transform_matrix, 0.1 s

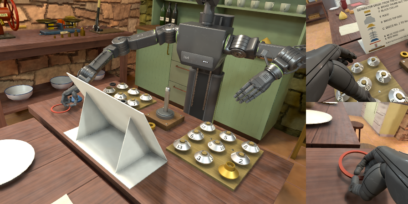R 693 -411 782, 38 37 -85, 76 -64 7, 0, tips 14 30 91, 16 44 92, 5 37 58, -8 33 52, -18 33 47. L 472 330 1012, -9 -49 -87, -98 17 0, 81, tips 13 10 103, 18 -89 104, 3 -90 105, -11 -90 102, -24 -88 86. Base. Camera 1342 441 1346, -78 -45 -45, -53 84 8
right matrix: 0.521 0.762 0.385 0.693 0.671 -0.644 0.366 -0.411 0.527 0.068 -0.847 0.782; gripper: 0.000; thumb: 0.014 0.030 0.091; index: 0.016 0.044 0.092; middle: 0.005 0.037 0.058; ring: -0.008 0.033 0.052; little: -0.018 0.033 0.047
left matrix: -0.151 -0.985 -0.088 0.472 -0.853 0.175 -0.492 0.330 0.499 0.001 -0.866 1.012; gripper: 0.081; thumb: 0.013 0.010 0.103; index: 0.018 -0.089 0.104; middle: 0.003 -0.090 0.105; ring: -0.011 -0.090 0.102; little: -0.024 -0.088 0.086
base: 0.000 0.000 0.000

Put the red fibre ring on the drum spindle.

right matrix: 0.521 0.763 0.384 0.692 0.671 -0.644 0.367 -0.411 0.527 0.066 -0.847 0.822; thumb: 0.015 0.033 0.089; index: 0.017 0.041 0.090; middle: 0.005 0.037 0.057; ring: -0.008 0.034 0.051; little: -0.018 0.034 0.047
left matrix: -0.151 -0.985 -0.088 0.473 -0.853 0.175 -0.492 0.331 0.499 0.001 -0.866 1.012
